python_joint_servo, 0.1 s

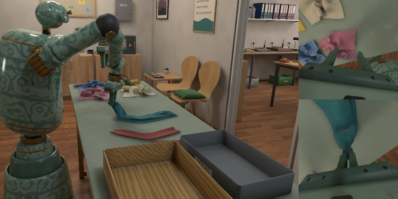R joints 138 27 -137 124 128 -56 127, 397 -132 72, -9 9 -99, -64 -77 -1, 7. L joints 123 51 -92 121 148 -118 81, 419 205 212, 1 0 -100, -50 -87 -1, 60. Torso joints 247. Base. Camera 153 -1426 469, 31 91 -28, 95 -32 2
right.servo_j([2.400, 0.479, -2.390, 2.160, 2.230, -0.969, 2.213])
right.gripper.move(0.007)
left.servo_j([2.146, 0.890, -1.601, 2.115, 2.586, -2.055, 1.409])
left.gripper.move(0.060)
torso.move(0.247)
base.move(0.000, 0.000, 0.000)

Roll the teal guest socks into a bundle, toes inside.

right.servo_j([2.306, 0.606, -2.307, 2.056, 2.360, -1.118, 2.068])
left.servo_j([2.139, 0.889, -1.602, 2.114, 2.580, -2.053, 1.408])
torso.move(0.248)
